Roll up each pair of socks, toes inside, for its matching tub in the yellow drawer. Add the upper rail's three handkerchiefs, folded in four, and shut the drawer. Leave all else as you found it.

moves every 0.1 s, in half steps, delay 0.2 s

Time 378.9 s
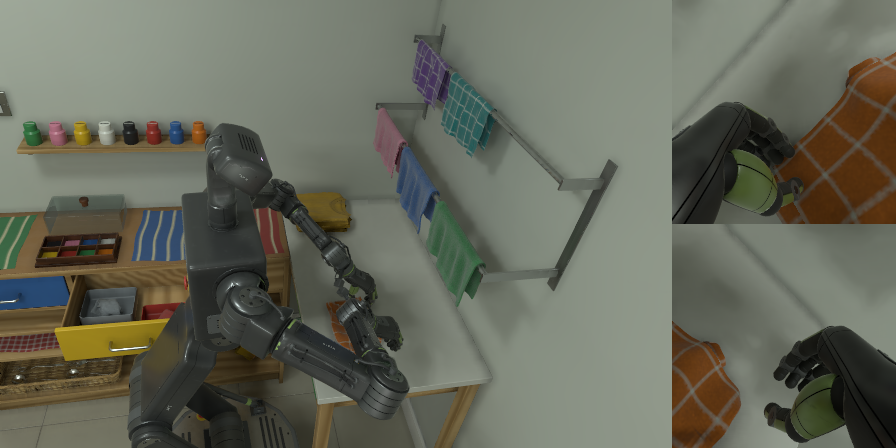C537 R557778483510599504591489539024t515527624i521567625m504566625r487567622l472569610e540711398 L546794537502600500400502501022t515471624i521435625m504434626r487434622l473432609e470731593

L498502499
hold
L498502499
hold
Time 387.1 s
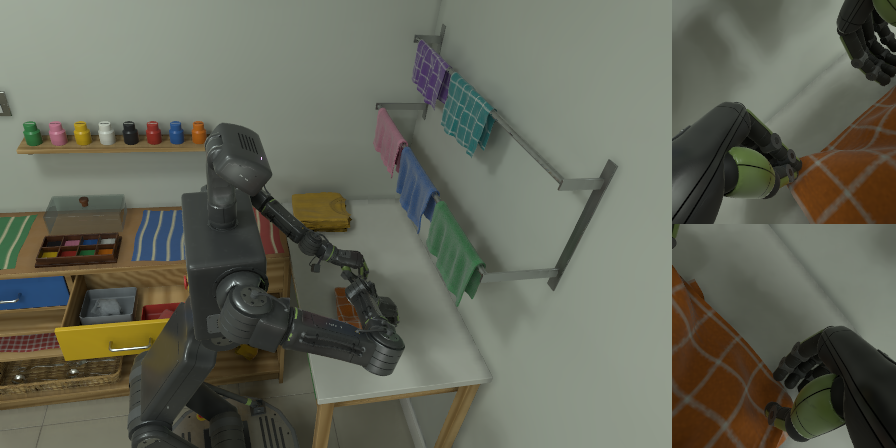C537 R559793514501600501587498549023t515528624i521566626m504566626r487566622l472568610e543720429 L547786556547588496412547507000t515457624i523453625m504451626r487453622l473451609e442731600

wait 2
R499498498
R499500498
hold
R499500498
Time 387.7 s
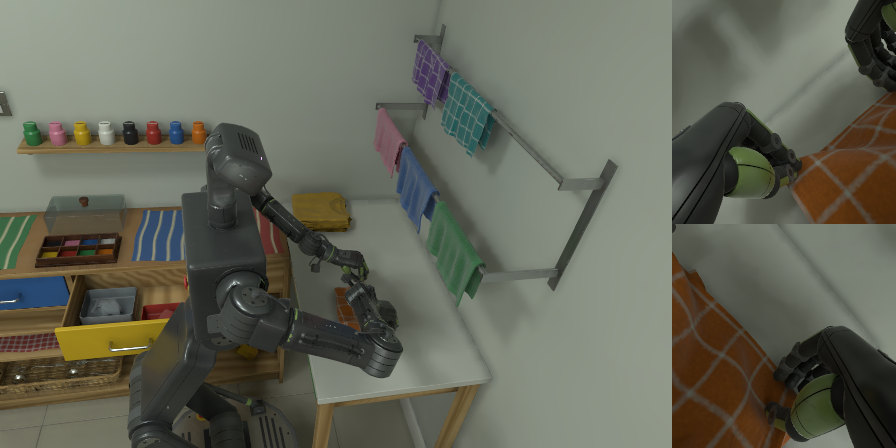C537 R559795514501600501588499548023t515528624i521566626m504566626r487566622l472568610e543721429 L547786556547588496412547507000t515457624i523453625m504451626r487453622l473451609e442731600

R499500498
R499500498
R499500498
R499502498
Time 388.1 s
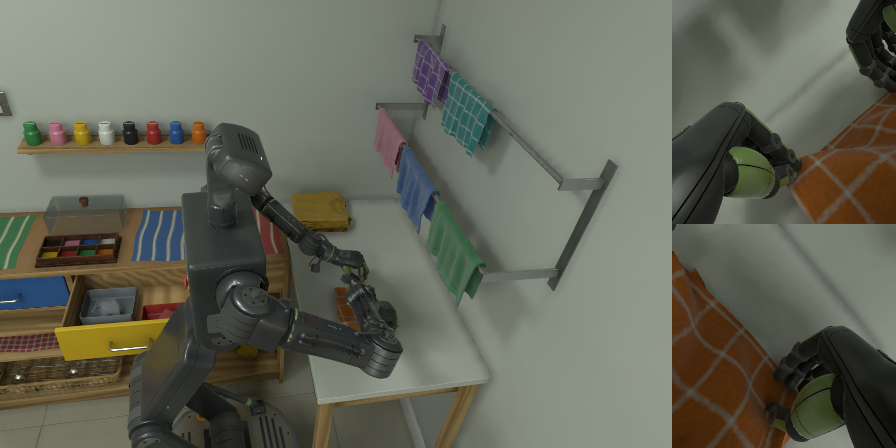C537 R559796514501600501588499548023t515528624i521566626m504566626r487566622l472568610e542721429 L547786556547588496412547507000t515457624i523453625m504451626r487453622l473451609e442731600

hold
R498500499
R498500499
R499500498
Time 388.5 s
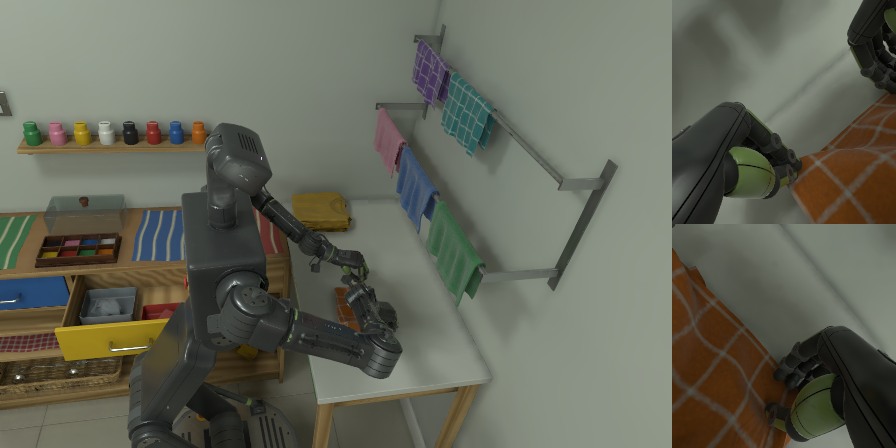C537 R559797514501600501588499548023t515528624i521566626m504566626r487566622l472568610e542722429 L547786556547588496412547507000t515457624i523453625m504451626r487453622l473451609e442731600

R499500498
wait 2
Rt500504501i500493500m500494500r500494500l501494500
hold
R499500498t500504500i500492499m500494499r500494500l500494500
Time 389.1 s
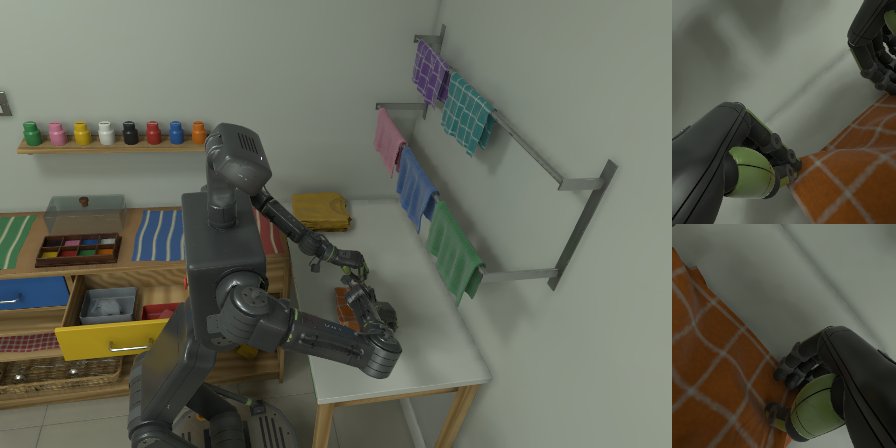C537 R559797514501600501588499548023t515528624i521566626m504566626r487566622l472568610e542722429 L547786556547588496412547507000t515457624i523453625m504451626r487453622l473451609e442731600

Rt500506499i500492499m500494499r500494500l500494500
Rt500506500m500495500r500494500l500494500
Rt500505500i500495500m500496500r500494499l500494500
Rt500505500i500495500m500495500r500494499l500494500
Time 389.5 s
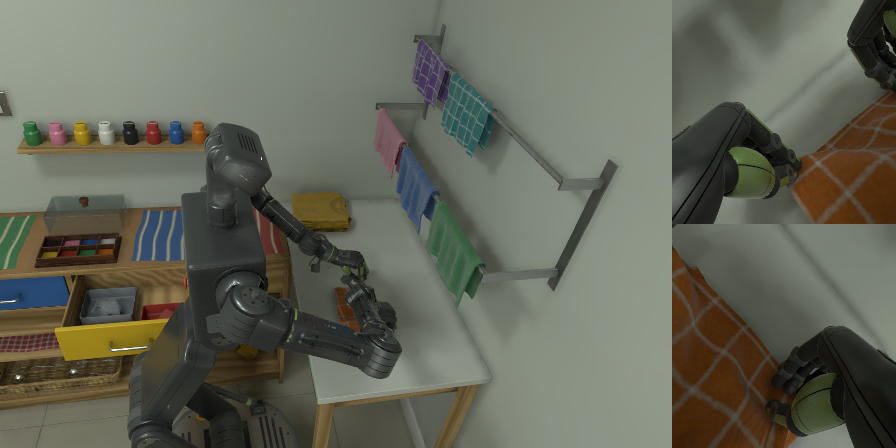C537 R559797514501600501588499548011t515532625i521557625m504558625r487559622l472560610e542722429 L547786556547588496412547507000t515457624i523453625m504451626r487453622l473451609e442731600

Rt500507500i500495500m500495500r500494500l500494500
Ri500494499m500495500l500494499
R501500498t500509499m500494499r500496500
Rt500509499
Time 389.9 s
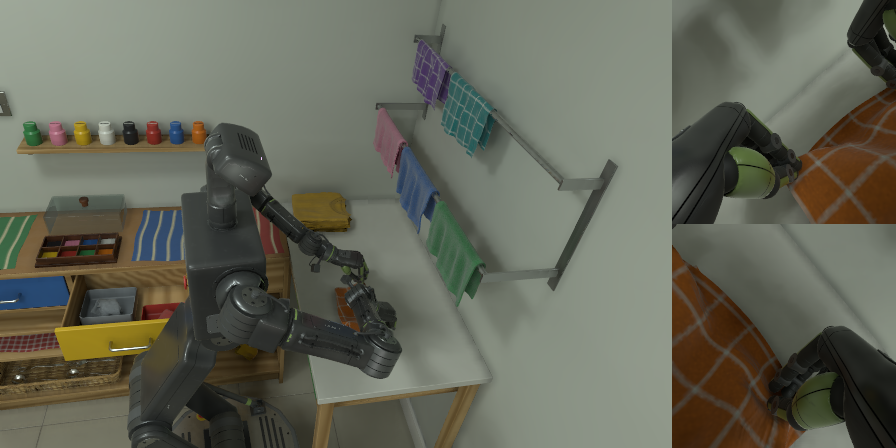C537 R559797514501600501587499548001t515536625i521552626m504553626r487551622l472553610e542722429 L547786556547588496412547507000t515457624i523453625m504451626r487453622l473451609e442731600

Ri499500500m500499500
R499500496t502513496i499494498m500498499
Rt503522492i498488495m501494498
Rt503526489i498485493m501492496
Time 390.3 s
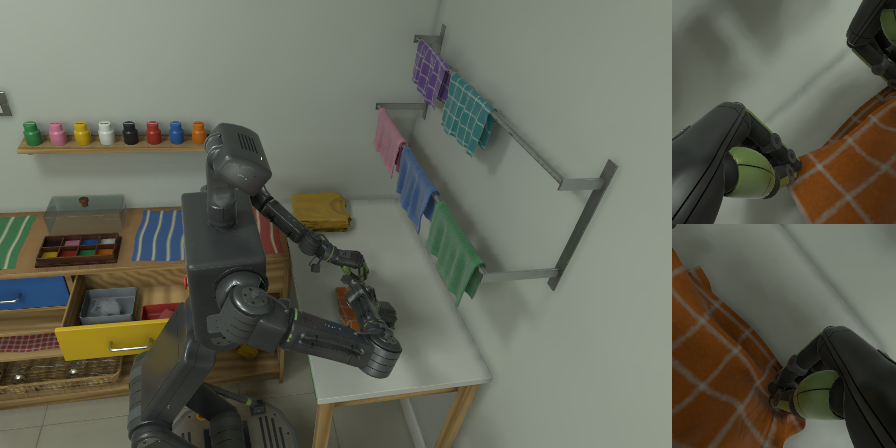C537 R559797514501600501588499548000t514540626i522550626m504548625r487547622l472549609e542722429 L547786556547588496412547507000t515457624i523453625m504451626r487453622l473451609e442731600

R499498498m501493497
Ri498486494
hold
Rt503521491
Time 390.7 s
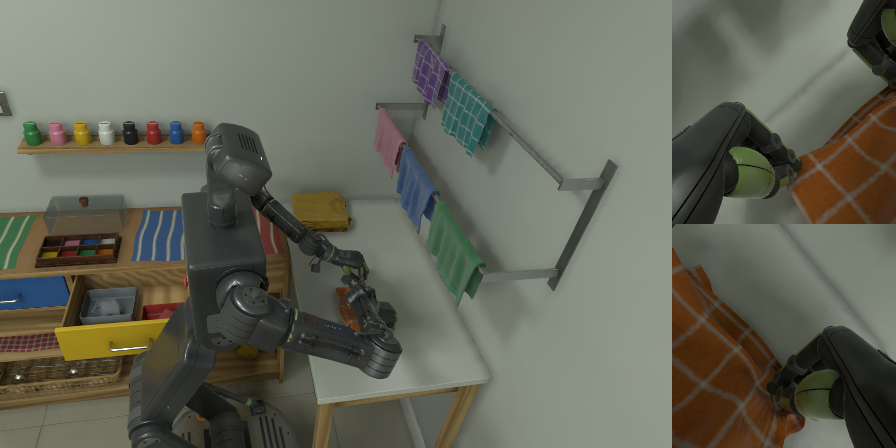C537 R559797514501600501588499548000t514545625i524549625m504547625r487547622l472549609e542722429 L547786556547588496412547507000t515457624i523453625m504451626r487453622l473451609e442731600

Ri494490495
hold
hold
R498486499503500497500i497488495 L502494499
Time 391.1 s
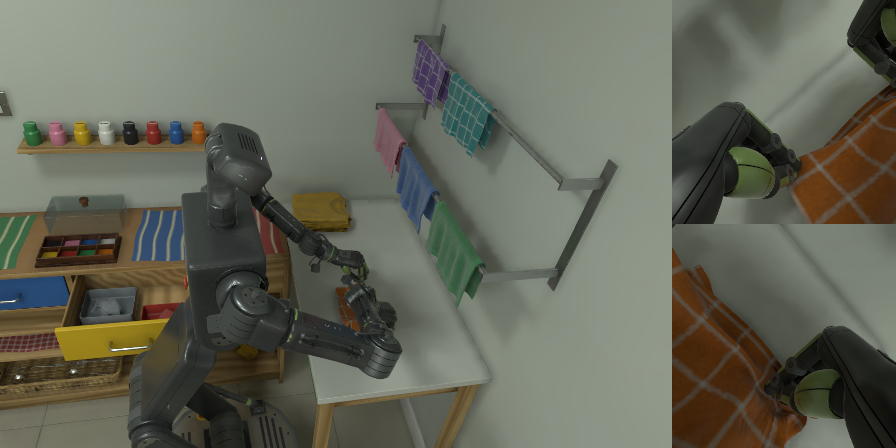C537 R559797514501600501588499548000t515548624i525547625m504548626r487547622l472549609e542722429 L547786556547588496412547507000t515457624i523453625m504451626r487453622l473451609e442731600

R496470501504498493500 L504488499499502502500
R494454500507498490500 L507482498
R492442500508498486500 L507476498501502504500
R492436498508498486500e508476486 L505470497
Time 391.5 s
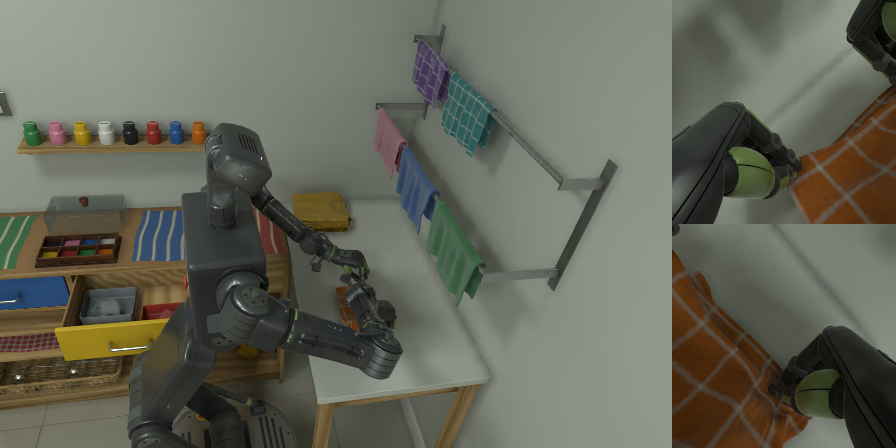C537 R559794514503600502587496549000t513549623i521548625m504549626r487547622l472549609e543721428 L547786556546588496412547508000t515457624i523453625m504451626r487453622l473451609e443731601

R491436495508498488500e510470488 L503464497501502502500
R489436495508498488500 L500460492501502504500
R486438492505498489500t502494501i501503501m500502499r500504500l501504500 L497454491
R485440487505500491500m499502499 L491448487
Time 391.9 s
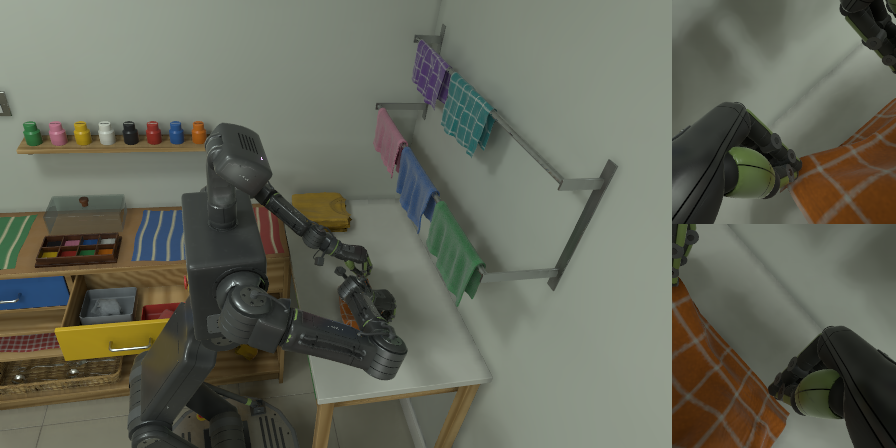C537 R558781514513599508586484549000t512549623i521548625m504549626r487547622l472549609e544716425 L549780556544590495411544509000t515457624i523453625m504451626r487453622l473451609e445726603

R484442485505500491500t501494500i502503501m499502500r500503500 L488442484499500502500
R485442481504500493500t501496500 L486440483
R483446478504500493500i501501500e505474483 L484440483501500502500
R485448481504500493500t500498500e505474485 L487438481
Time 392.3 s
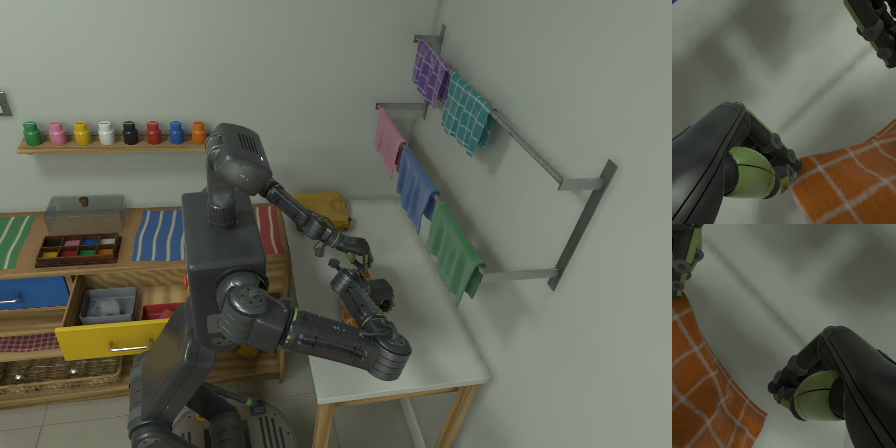C537 R555768512521597512584476549000t513547623i522550626m503551626r487551621l473552609e545712421 L547769554542591495410542509000t515457624i523453625m504451626r487453622l473451609e446720605

R489446482504500495500t500499499i501501500e504472487 L489438482499500502500
R493444481503500497500 L495438482499500502500e513472506
R497442482504500495500m499500500 L499436483
R501438484i500501501 L501436484501500502500
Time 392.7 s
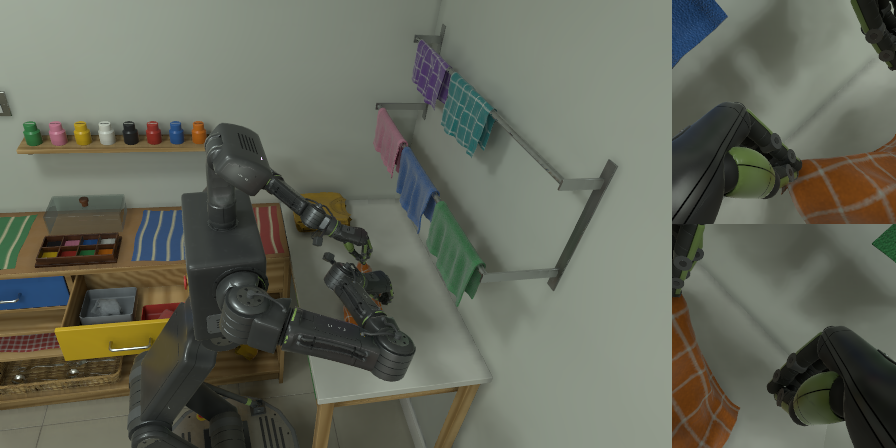C537 R552756509526595515582470548000t513547622i523549625m503551626r487551621l473553609e546707417 L544756551541591495409541509000t515457624i523453625m504451626r487453622l473451609e446715607

R501438484501500496500 L501438484
R501438484502500494500 L503436484499500502500
R499438483e501462484 L503436484
R501438484503500497500m501500500e499462483 L503436482499500502500e527476500
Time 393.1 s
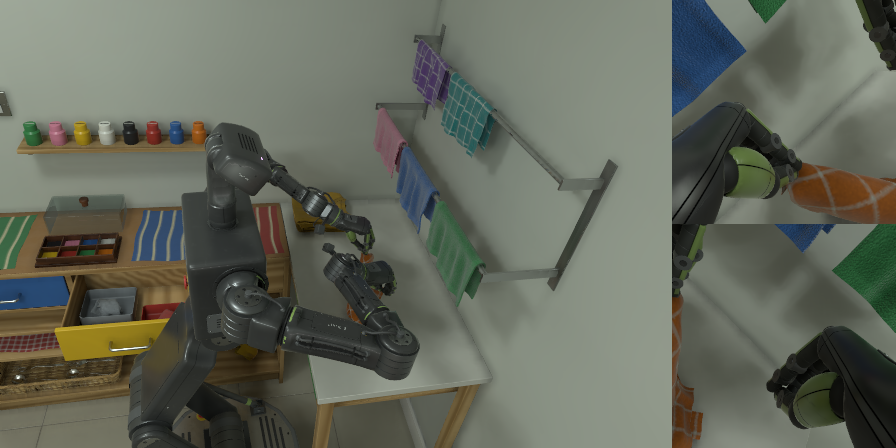C537 R553743505529594517581467548000t513546621i524551626m502551626r487551621l473553609e546700413 L544743548539592496409539510000t515457624i523453625m504451626r487453622l473451609e450710608

R499440483t500500501 L501436482
R503440484503500497500 L503438484502500501500
R501454484501500498500 L502454486501500502500
R500460487i499499500 L501460488
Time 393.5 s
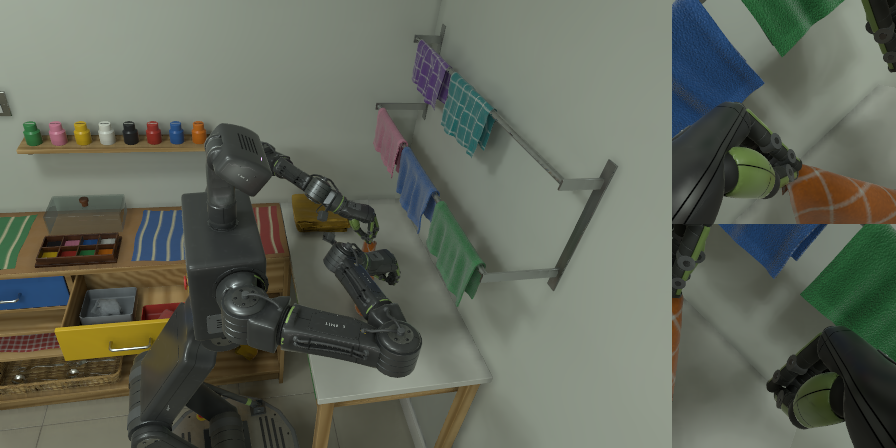C537 R553730503531593519580463547000t513546621i524551626m503551626r487551621l473553609e546692410 L545729544538592496408539509000t515457624i523453625m504451626r487453622l473451609e455704608

R500472492t500499500 L500470492
R499484496 L499482496
hold
Rm500499499
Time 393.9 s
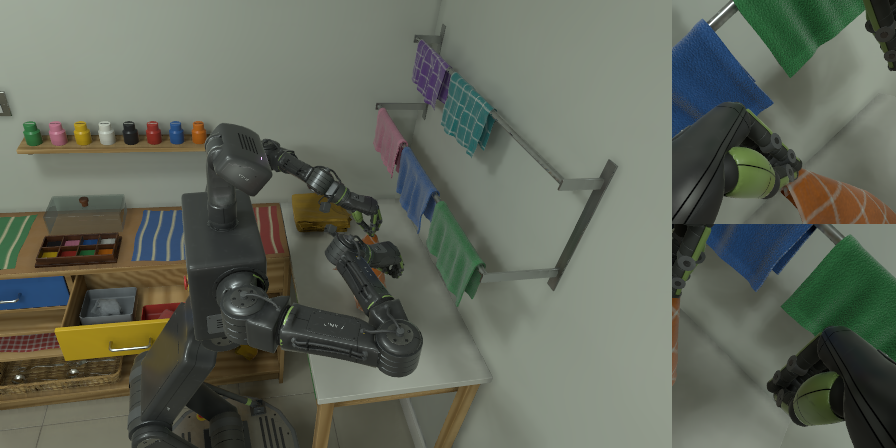C537 R554722500532593519580463547000t513546622i523551626m503552626r487551621l473553609e545688407 L545722542537593496408537509000t515457624i523453625m504451626r487453622l473451609e459702607

hold
hold
hold
hold
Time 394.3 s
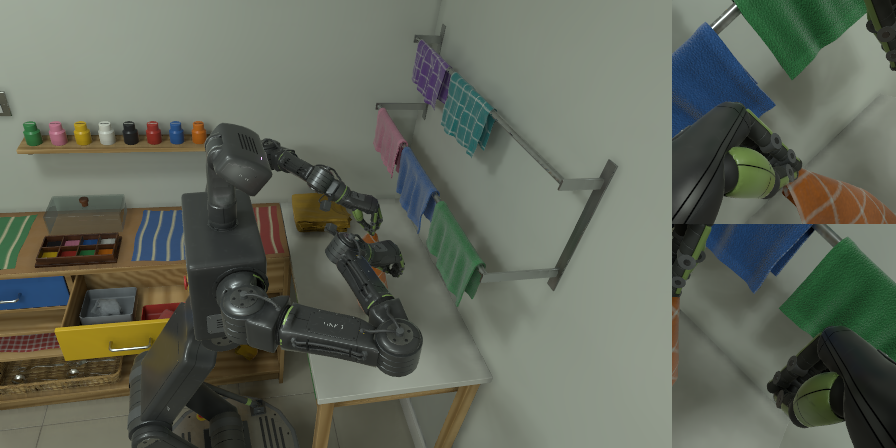C537 R554721500532593519580463547000t512545622i523550626m503551626r487551621l473553609e545688407 L545721542537593496408537509000t515457624i523453625m504451626r487453622l473451609e460701607

hold
hold
Ri501500500
hold
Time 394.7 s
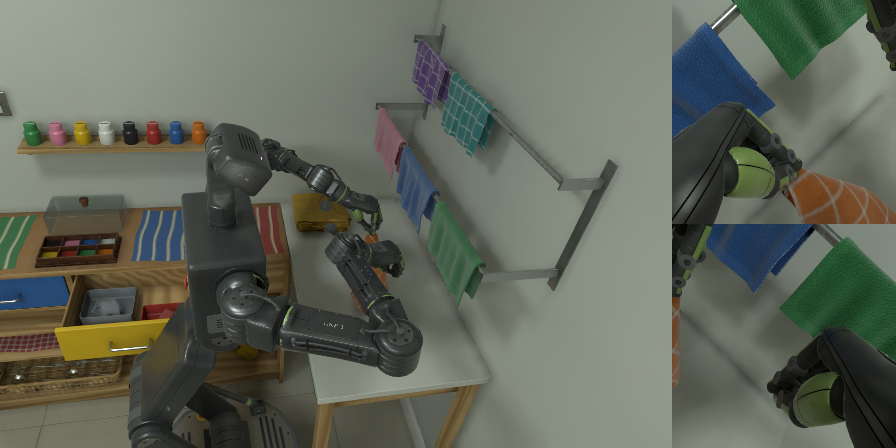C537 R554721500532593519580463547000t512545622i523550626m503551626r487551621l473553609e545688407 L545721542537593496408537509000t515457624i523453625m504451626r487453622l473451609e460701607

hold
hold
hold
hold
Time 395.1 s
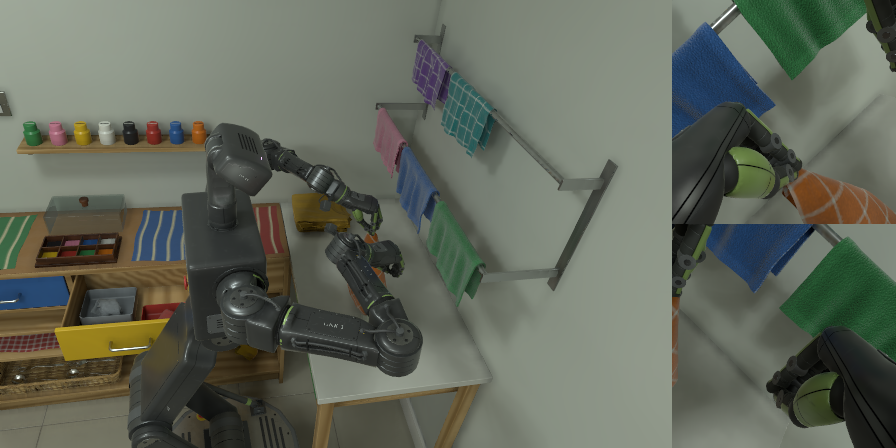C537 R554721500532593519580463547000t513545622i524550626m503551626r487551621l473553609e545688407 L545721542537593496408537509000t515457624i523453625m504451626r487453622l473451609e460701607

hold
hold
Rm501499500
hold
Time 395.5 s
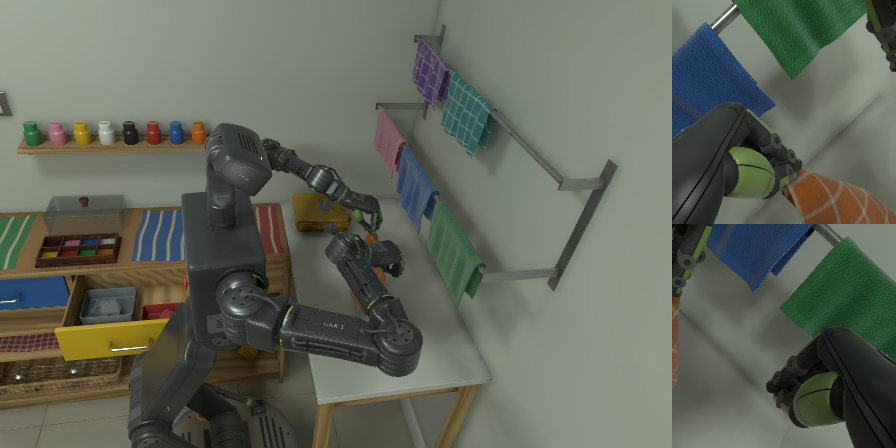C537 R554721500532593519580463547000t513545622i524550626m503551626r487551621l473553609e545688407 L545721542537593496408537509000t515457624i523453625m504451626r487453622l473451609e460701607

Ri499500500
hold
hold
hold
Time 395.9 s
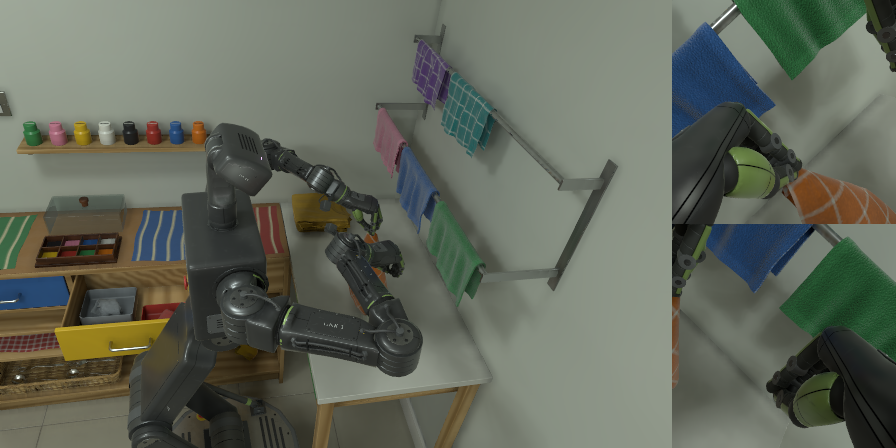C537 R554721500532593519580463547000t513545622i523550626m503551626r487551621l473553609e545688407 L545721542537593496408537509000t515457624i523453625m504451626r487453622l473451609e460701607

hold
hold
hold
hold
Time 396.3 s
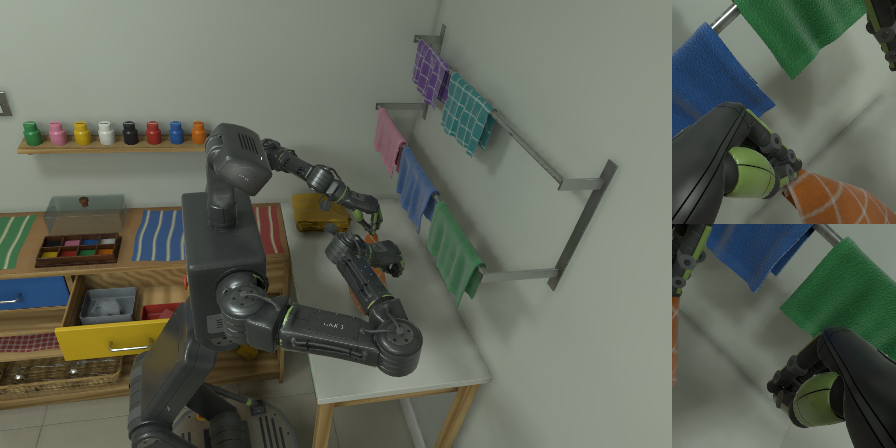C537 R554721500532593519580463547000t513545622i523550626m503551626r487551621l473553609e545688407 L545721542537593496408537509000t515457624i523453625m504451626r487453622l473451609e460701607

hold
hold
hold
hold
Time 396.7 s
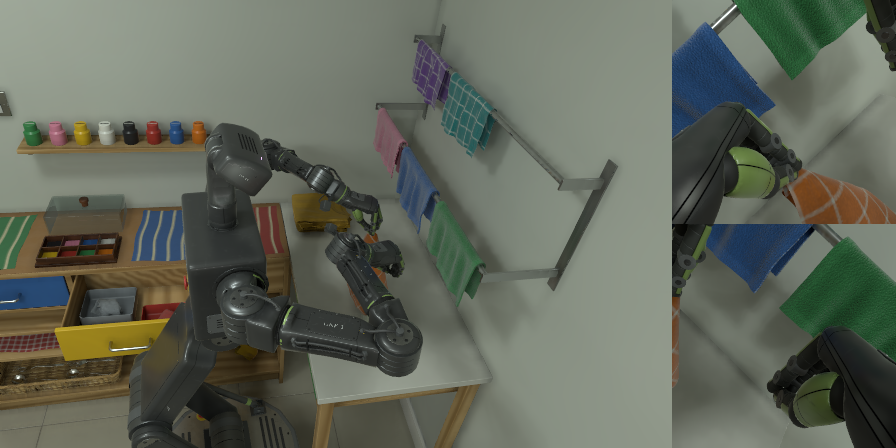C537 R554721500532593519580463547000t513545622i523550626m503551626r487551621l473553609e545688407 L545721542537593496408537509000t515457624i523453625m504451626r487453622l473451609e460701607

hold
hold
hold
hold
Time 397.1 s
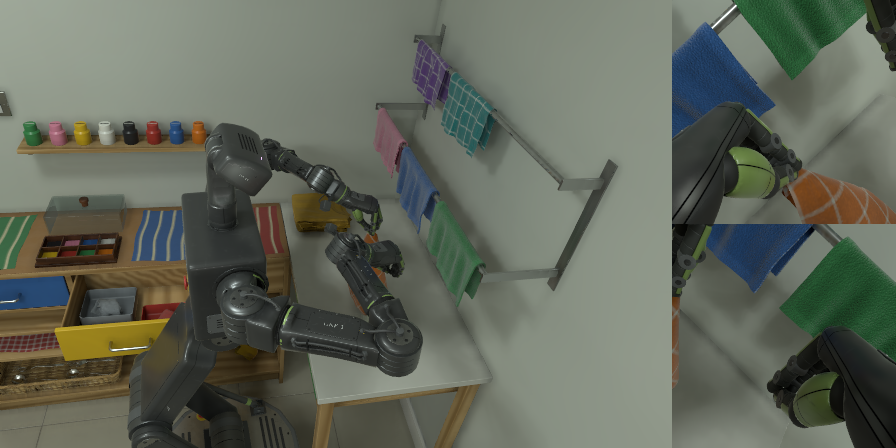C537 R554721500532593519580463547000t513545622i523550626m503551626r487551621l473553609e545688407 L545721542537593496408537509000t515457624i523453625m504451626r487453622l473451609e460701607

hold
hold
hold
hold
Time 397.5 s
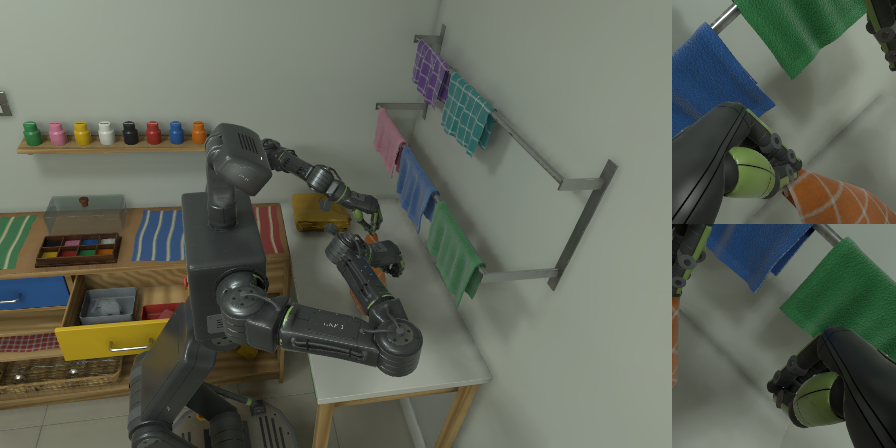C537 R554721500532593519580463547000t513545622i523550626m503551626r487551621l473553609e545688407 L545721542537593496408537509000t515457624i523453625m504451626r487453622l473451609e460701607

hold
hold
Rm500499499
hold
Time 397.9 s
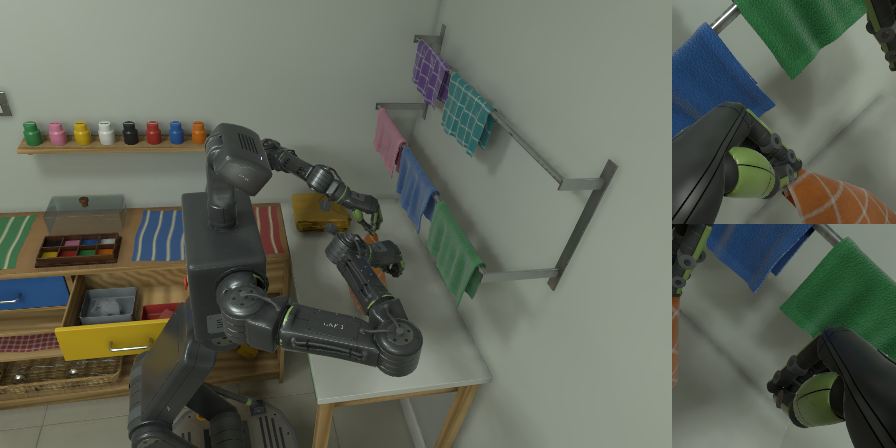C537 R554721500532593519580463547000t513545622i523550626m503551626r487551621l473553609e545688407 L545721542537593496408537509000t515457624i523453625m504451626r487453622l473451609e460701607

hold
hold
hold
hold
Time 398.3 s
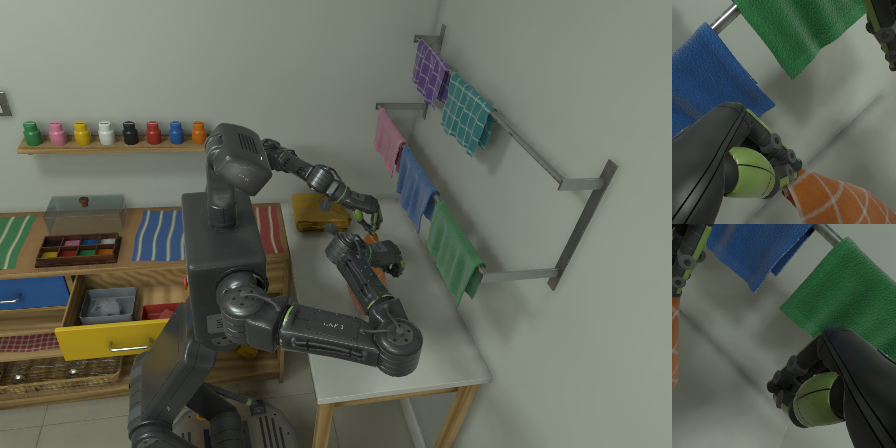C537 R554721500532593519580463547000t513545622i523550626m503551626r487551621l473553609e545688407 L545721542537593496408537509000t515457624i523453625m504451626r487453622l473451609e460701607

Ri501500500
hold
hold
hold
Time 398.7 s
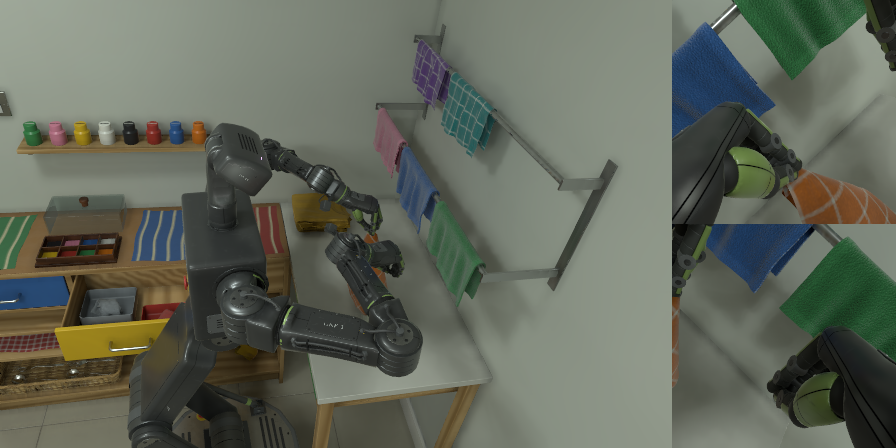C537 R554721500532593519580463547000t513545622i523551626m503551626r487551621l473553609e545688407 L545721542537593496408537509000t515457624i523453625m504451626r487453622l473451609e460701607

hold
Ri499500500
hold
hold
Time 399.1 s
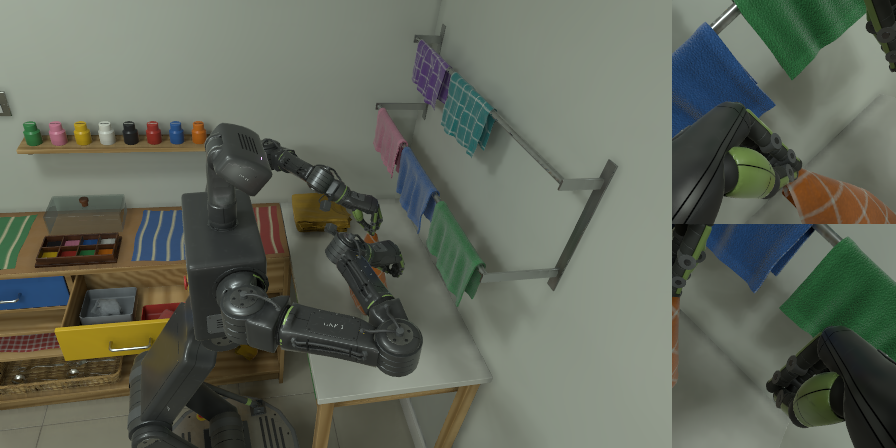C537 R554721500532593519580463547000t513545622i524550626m503551626r487551621l473553609e545688407 L545721542537593496408537509000t515457624i523453625m504451626r487453622l473451609e460701607

hold
hold
hold
hold
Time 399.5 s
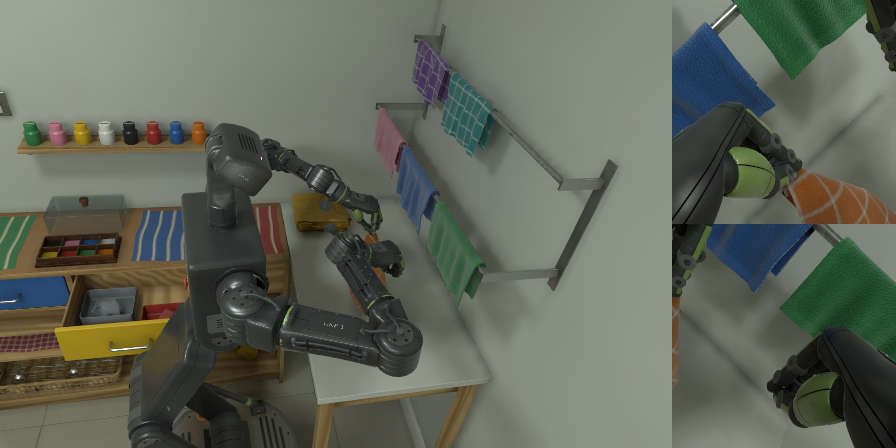C537 R554721500532593519580463547000t513545622i523551626m503551626r487551621l473553609e545688407 L545721542537593496408537509000t515457624i523453625m504451626r487453622l473451609e460701607

hold
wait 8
R502502486i501499500 L497494495500506500500
R506506473500498500500t499497500i500502500m500501500r500501500l499502500e490498464 L495488490499512502500
R511512457t499491501i500506501m500505500r500506500l499506501 L494482484501518502500
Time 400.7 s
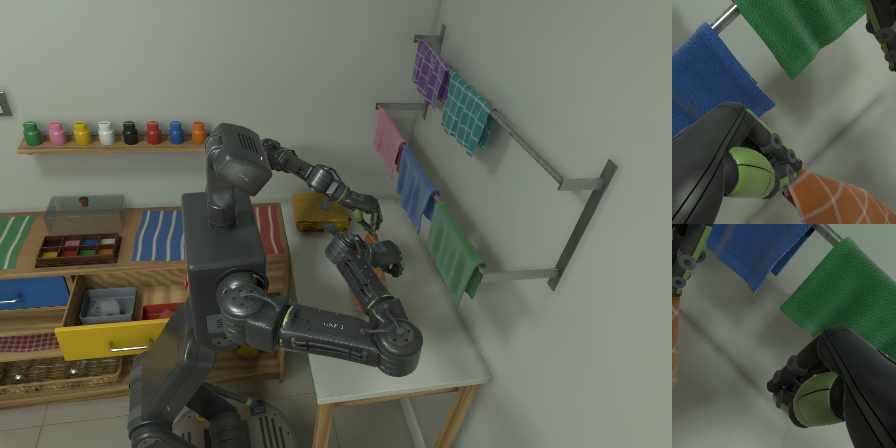C537 R554721500532593519580463547000t513545622i523551626m503551626r487551621l473553609e545688407 L545721542537593496408537509000t515457624i523453625m504451626r487453622l473451609e460701607

R514516446500496500500t499489501i500507501m499507500r500507500l499507500 L494480479501524502500
R515520442499494502500t500486501i501512500m500511500r500511500l500509500 L494480477501528502500
R515520442499494502500t501492501i500507500m500506500r500506500 L494480477501528502500
R517520444498494501500t501492501i499509499m501508500r500508500l500508500 L495480475501530502500
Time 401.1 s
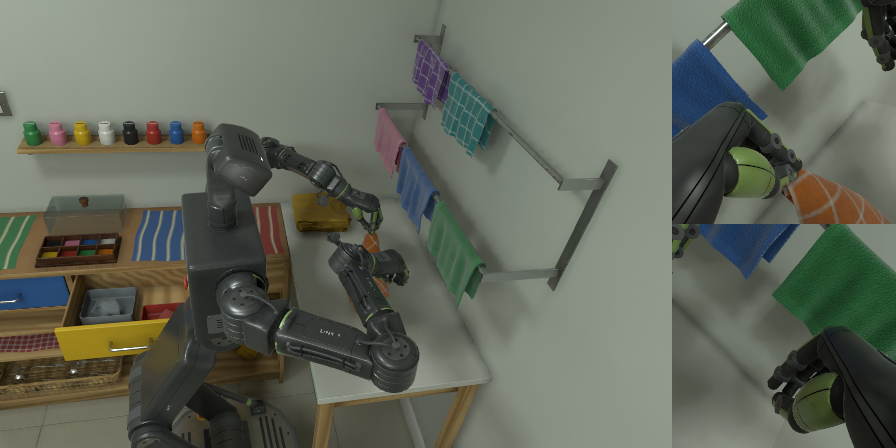C537 R556724492532593520579463548003t512538623i523556627m503556626r487556621l472558609e542689396 L544718539535593492409536522000t515457624i523453625m504451626r487453622l473451609e459700607

R516522446498494501500t501494501i498506500m501506500r500506500l501507500 L495480475499530502500
R517522451499494502500t501495501i498505500m501506500r500506500l501506500 L497482474499530502500
R516520453500492500500t501496501i499504500m500504500r500504500l500505500 L498484472501530502500e521488494
R515520456500492500500t501498500l500503500 L498488470501530502500
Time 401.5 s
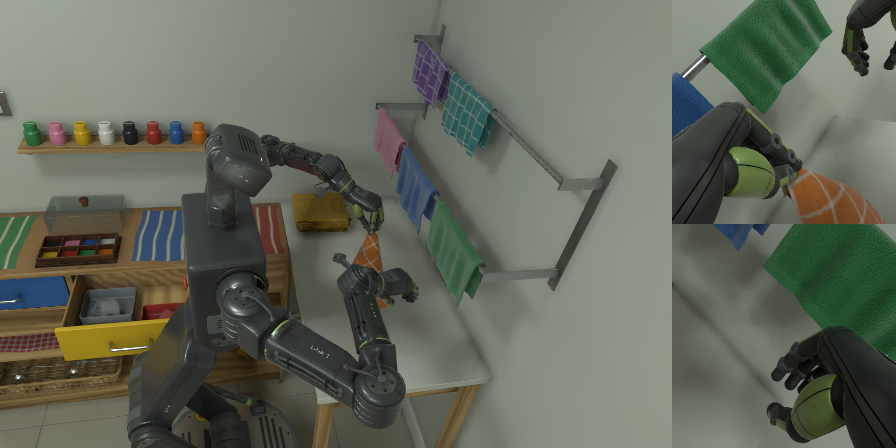C537 R560729480529593520577464553024t513528624i523566626m504566626r487566621l472567609e533693380 L543714534530594485416534542000t515457624i523453625m504451626r487453622l473451609e460698607

R514522460499492502500 L498492470501530502500
R512524466498492501500t501500500i499500499 L501498469501530502500
R512522468498492501500 L501498469503530503500
R513522470499492502500 L501498467504530501500
